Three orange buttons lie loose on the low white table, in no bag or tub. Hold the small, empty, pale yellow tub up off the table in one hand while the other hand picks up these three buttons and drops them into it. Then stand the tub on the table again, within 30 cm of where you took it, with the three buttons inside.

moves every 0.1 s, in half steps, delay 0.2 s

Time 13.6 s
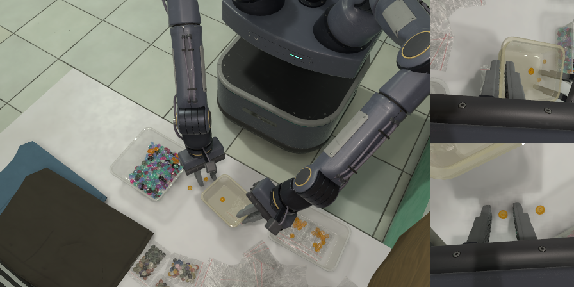C560 R492743360511597478411500455029e481635433 L514723327440580501437452562007e597632369

hold
R500496502
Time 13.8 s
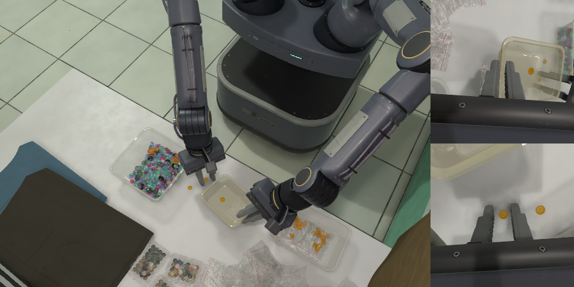C560 R492743360511597478411500455015e481635433 L514723327440580501437452562007e598632369

R500472500498498500500
R502444498496496500497
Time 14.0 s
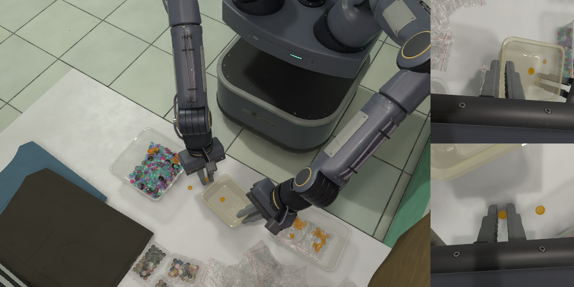C560 R492743360511597478410500455012e481635433 L514723327440580501437452562007e598632369

R504420496496494500500
R506410492494494498500
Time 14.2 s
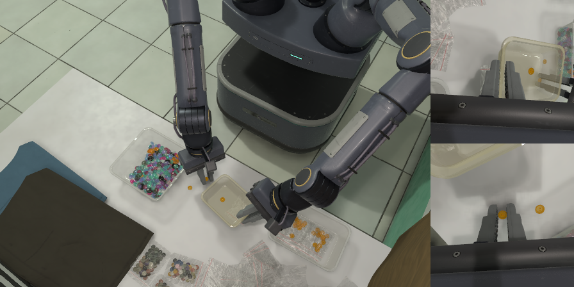C560 R492741360511597478411500455012e481634433 L514724327440580501437452562007e597632369

R513410480494492498500
R521418469494490498500
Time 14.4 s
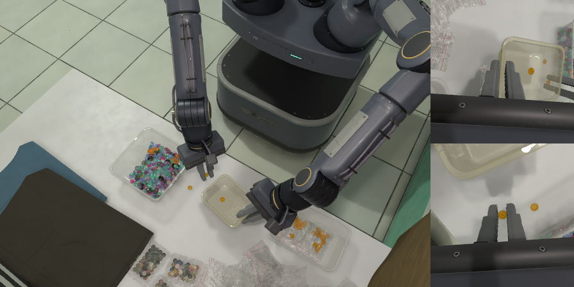C560 R493733360511597477412499453011e480628436 L514723327440580501438452562007e598632369

R532436451492490498500
R540460437492490498500
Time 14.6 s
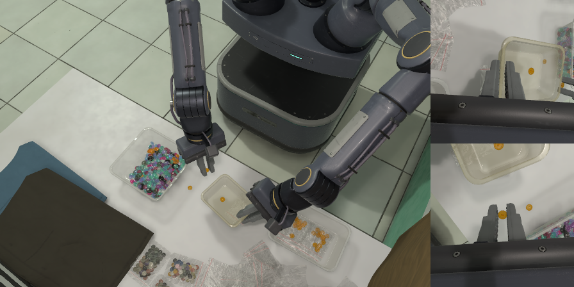C560 R493725359512596475413498452011e480623438 L514723327440580501438452562007e598632369

R546488427492490498500
R544514431492490498500
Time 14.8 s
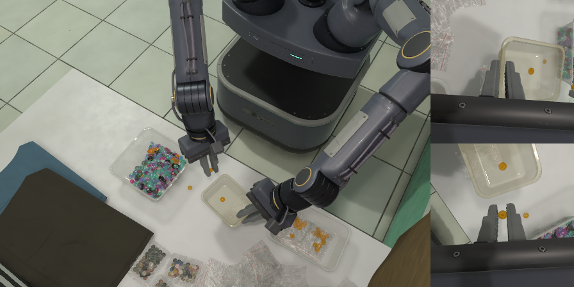C560 R496717354514595473414498448011e482622438 L514723327440580501437452562007e598632369

R529534455492492498500
R513538482494496498500
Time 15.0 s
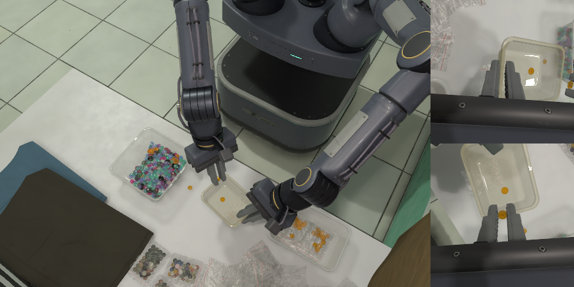C560 R502714344516594471417497444011e486627433 L514723327440580501437452562007e597632369

R502524496
hold
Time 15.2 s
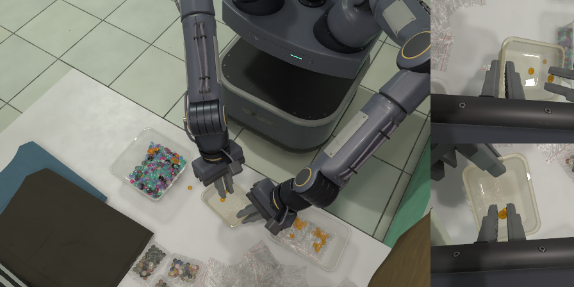C560 R505717339518593469419496442011e489633430 L514724327440580501437452562007e597632369

hold
hold
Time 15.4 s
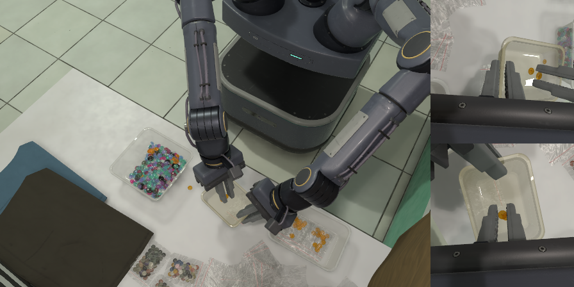C560 R506721338519593468419496441011e489636429 L514723327440580501437452562007e597632369

R498498502500500500517
hold
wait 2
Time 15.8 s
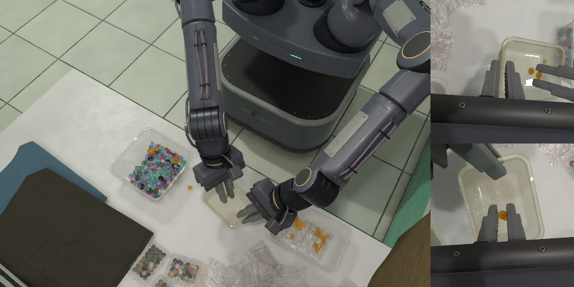C560 R505721338518593468419496441011e489636429 L514723327440580501437452562007e598632369

hold
hold
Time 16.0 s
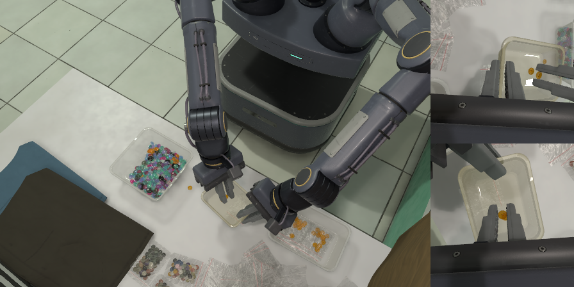C560 R505721338519593468419496441018e488636429 L514723327440580501437452562007e598632369

R500494502500498500500
R490474508502494502500
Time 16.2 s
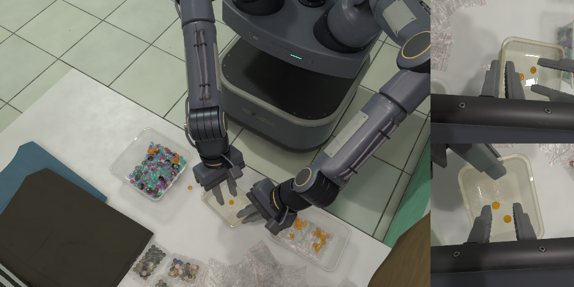C560 R505721338519593468419496441028e489636429 L514723327440580501437452562007e598632369

R475454517506488506500
R451458534510482508500
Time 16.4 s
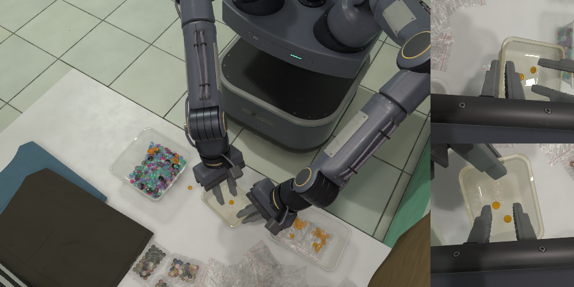C560 R505720338519593469420496440028e488636429 L514723327440580501437452562007e598632369

R428482548514478510500
R424522550516476511500
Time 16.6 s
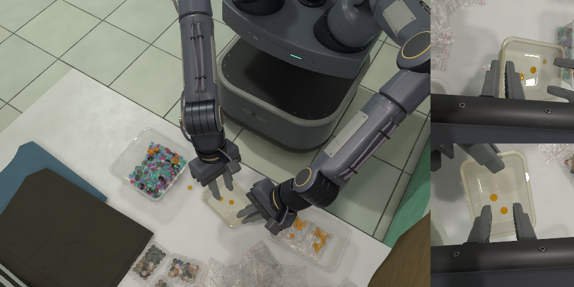C560 R502715341518594472423495436028e488633430 L514723327440580501438452562007e598632369

R433554546516476511500
R443576540514476510500
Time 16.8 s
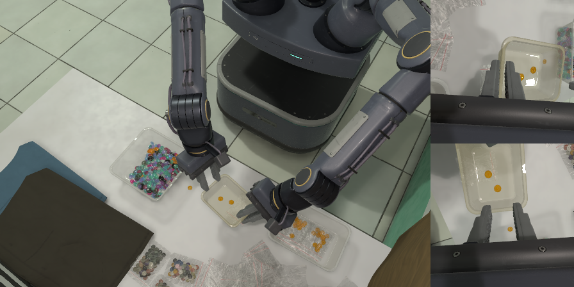C560 R494714346516596479429496429028e484631432 L514723327440580501438452562007e598632369

R451578534512478510500
R467572525510484508500
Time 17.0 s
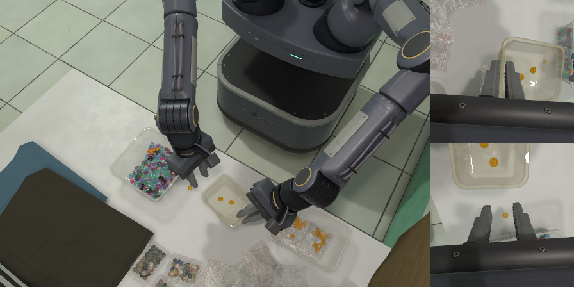C560 R487721351514598486436498423028e481635433 L514723327440580501437452562007e598632369

R482554513506490506500
R494528506
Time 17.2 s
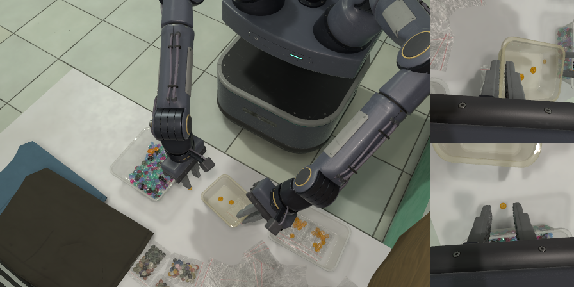C560 R482730354512599491443500418028e480640432 L514723327440580501437452562007e598632369

hold
R500498500500500500500
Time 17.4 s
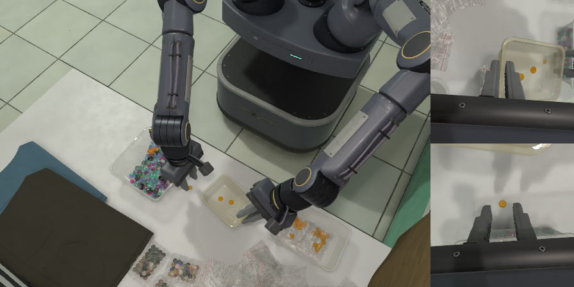C560 R481735355510599493445500416028e480644431 L514723327440580501437452562007e598632369

R500498500
hold
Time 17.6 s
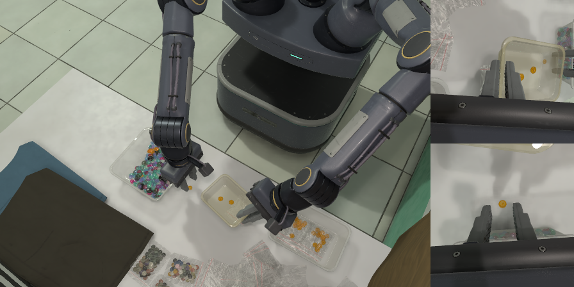C560 R480736355510599493445500416028e480645431 L514723327440580501437452562007e598632369

R500500502
R502514502
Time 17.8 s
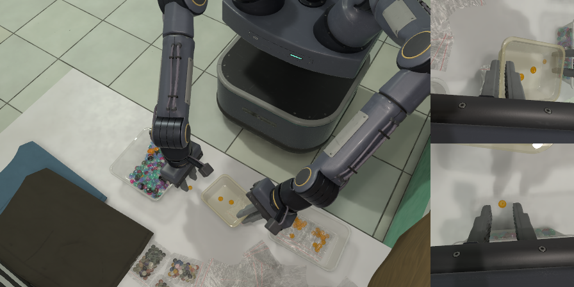C560 R480736355510599494445500416028e481646431 L514723327440580501437452562007e598632369

R504528502
R504532500
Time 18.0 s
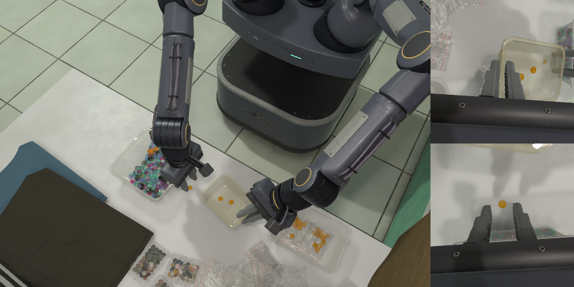C560 R481736355510599493445500416028e481646431 L514723327440580501437452562007e598632369

R502530500
R502518502
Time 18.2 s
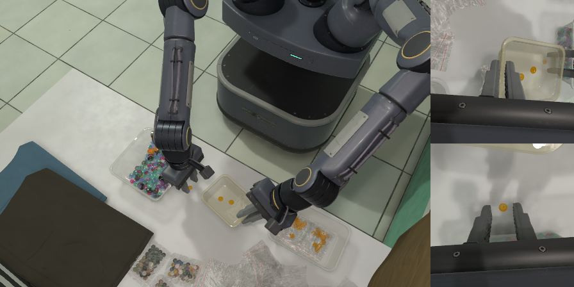C560 R481740355510599494445500416028e481648430 L514723327440580501437452562007e598632369

hold
hold
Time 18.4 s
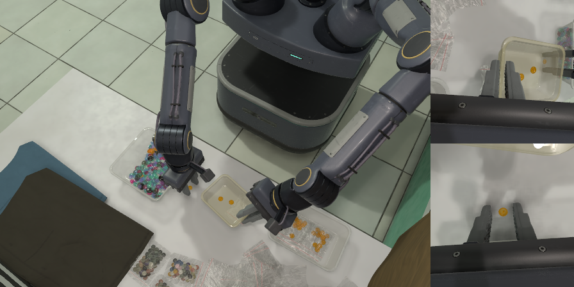C560 R481743355510599494445500416028e481650429 L514723327440580501437452562007e598632369

R500500502500500500481
hold
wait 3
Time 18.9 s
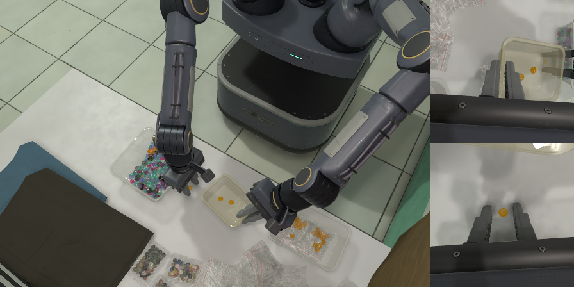C560 R481743355510599493445500416028e481651429 L514723327440580501437452562007e598632369

hold
R502496502
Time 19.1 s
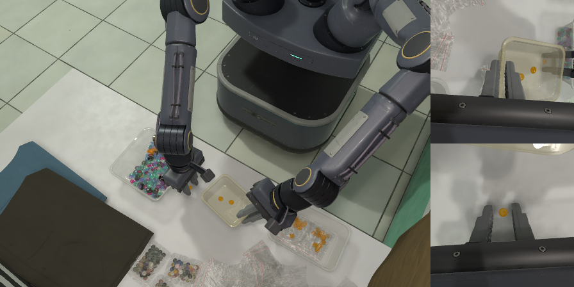C560 R481743355510599493445500416017e481651429 L514723327440580501437452562007e598632369

R502472500496502500500e486482510
R504444496490502500500e482454513
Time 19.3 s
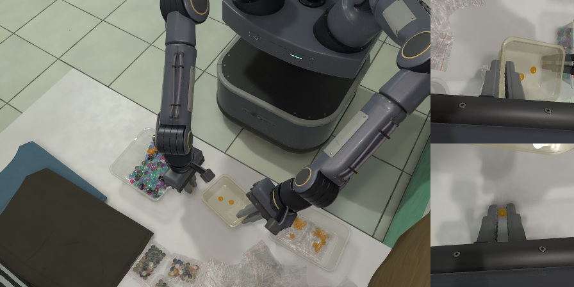C560 R481743355510599493445500416011e481651429 L514723327440580501437452562007e598632369

R510424488486502500500e487438518
R521416483484502499500
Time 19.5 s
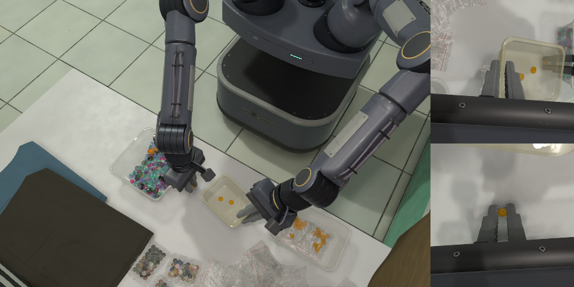C560 R482741355510599492445499417011e480649430 L514724327440580501437452562007e598632369

R529412475482502499500
R537418471480502499500
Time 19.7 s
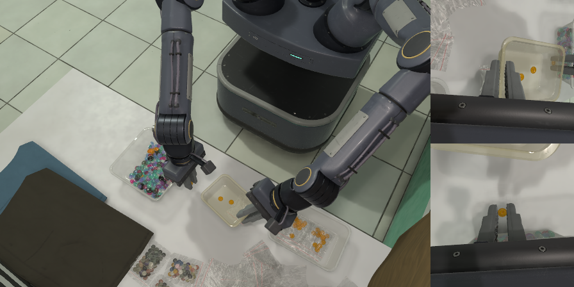C560 R482733354510599487444495417011e479642432 L514723327440580501438452562007e598632369

R549432464476502499500
R559444454474502499500
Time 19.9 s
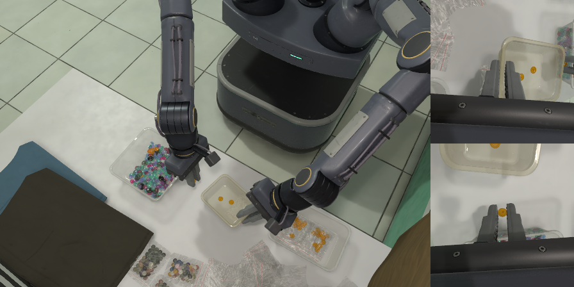C560 R485724351510598480443489418011e479634434 L514723327440580501437452562007e598632369

R564480450476502499500
R559516454478502499500
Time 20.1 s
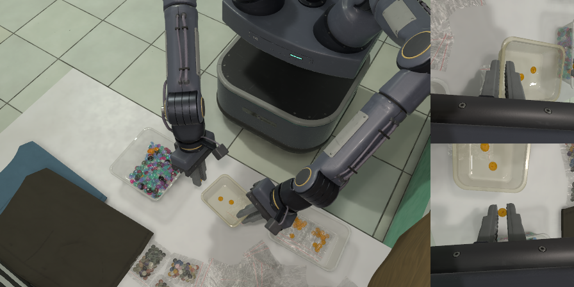C560 R490716347510596472443482420011e480629435 L514723327440580501438452562007e598632369

R541538469484502499500
R518540487490502500500
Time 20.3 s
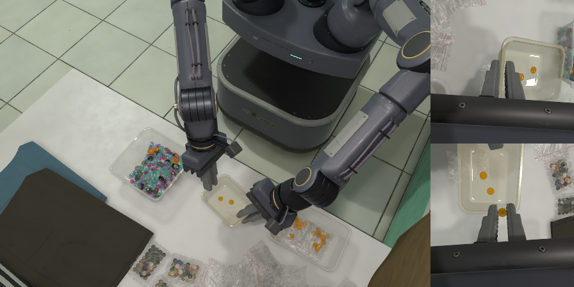C560 R497713341509593464442475422011e484627434 L514723327440580501438452562007e598632369

R504524498
hold
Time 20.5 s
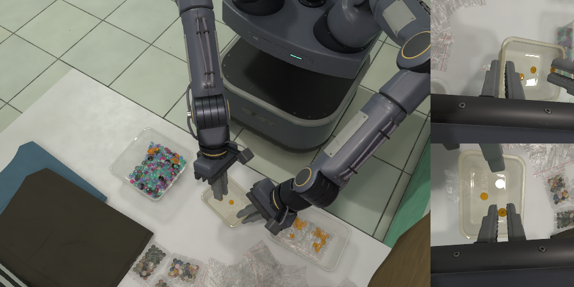C560 R502718338509590458442470424011e487629432 L514723327440580501437452562007e598632369

hold
hold
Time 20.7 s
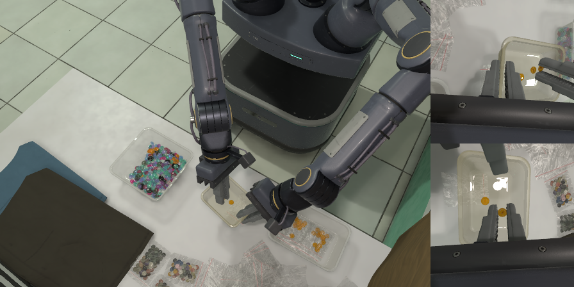C560 R503721337509589456441469425011e487631431 L514723327440580501437452562007e597632369

R500498502498500500517
hold
hold
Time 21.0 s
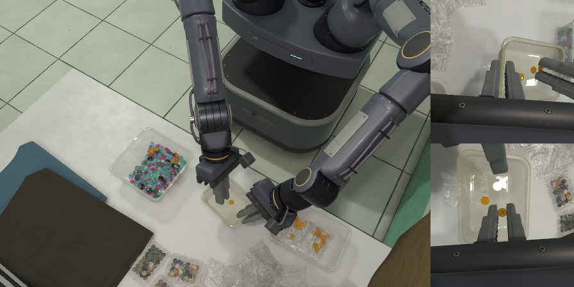C560 R503721337509589456441469425011e487631431 L514723327440580501437452562007e598632369

hold
hold
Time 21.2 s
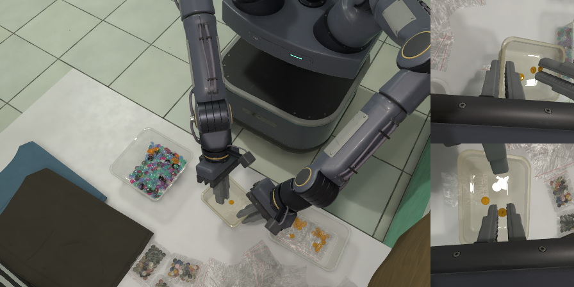C560 R503721337509589455441468426011e487631431 L514723327440580501437452562007e598632369

hold
R498494502
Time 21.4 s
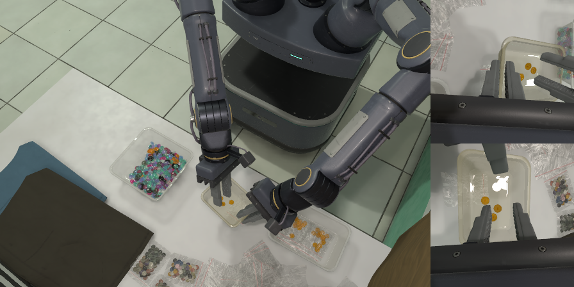C560 R503721337509589455441468426028e487631431 L514723327440580501437452562007e598632369

R490470504
R478446509
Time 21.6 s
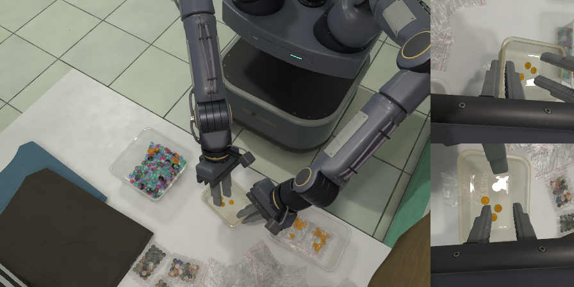C560 R503721337509589455441468426028e487631431 L514723327440580501437452562007e598632369

R455436519
R435442528 L496500500498498500500
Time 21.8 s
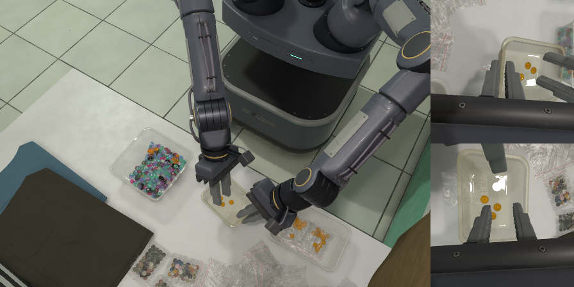C560 R502718337509589455441469426028e486629432 L514724327440580501437452562007e598632369

R437452526 L470506491498492498500
R451464522 L441516482498486498500
